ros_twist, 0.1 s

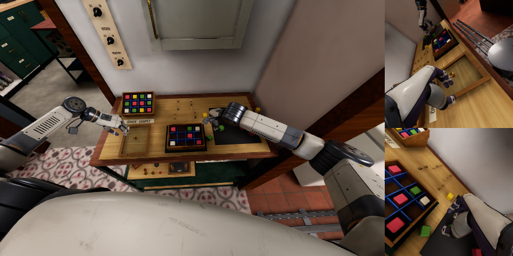R 555 -13 83, 0 0 -100, 89 46 0, 21, tips 15 22 124, 15 73 126, 6 43 73, -10 40 66, -22 39 59. L 412 459 70, 0 0 -100, -32 95 0, 25, tips 14 -27 124, 24 -67 125, 7 -67 126, -10 -40 66, -21 -39 60. Base. Camera 121 14 643, 57 12 -81, 20 -98 0

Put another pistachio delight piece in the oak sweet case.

right_twist: {linear: {x: 0.076, y: -0.144, z: -0.049}, angular: {x: -0.06, y: -0.03, z: 0.32}}
right_gripper: {position: 0.021}
right_thumb: {thumb_x: 0.000, thumb_y: 0.000, thumb_z: 0.000}
right_index: {index_x: 0.000, index_y: 0.000, index_z: 0.000}
right_middle: {middle_x: 0.000, middle_y: 0.000, middle_z: 0.000}
right_ring: {ring_x: 0.000, ring_y: 0.000, ring_z: 0.000}
right_little: {little_x: 0.000, little_y: 0.000, little_z: 0.000}
left_twist: {linear: {x: 0.000, y: 0.000, z: 0.000}, angular: {x: 0.00, y: 0.00, z: 0.00}}
left_gripper: {position: 0.026}
left_thumb: {thumb_x: 0.000, thumb_y: 0.000, thumb_z: 0.000}
left_index: {index_x: 0.000, index_y: 0.000, index_z: 0.000}
left_middle: {middle_x: 0.000, middle_y: 0.000, middle_z: 0.000}
left_ring: {ring_x: 0.000, ring_y: 0.000, ring_z: 0.000}
left_little: {little_x: 0.000, little_y: 0.000, little_z: 0.000}
cmd_vel: {linear: {x: 0.000, y: 0.000}, angular: {z: 0.00}}
